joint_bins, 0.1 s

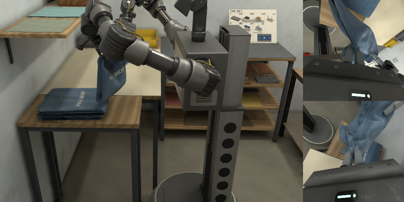R joints 136 58 -95 129 -59 38 -123, 391 -202 332, 13 55 -82, 75 48 45, 8. L joints 118 15 -85 87 -70 48 12, 460 -23 333, -27 -50 -82, 24 -86 45, 8. Torso joints 633. Base. Camera 348 1380 803, -6 -89 -45, -100 6 0

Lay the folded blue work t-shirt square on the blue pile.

130 129 129 131 128 129 130 12 128 129 131 132 128 126 131 10 128 130 128 128
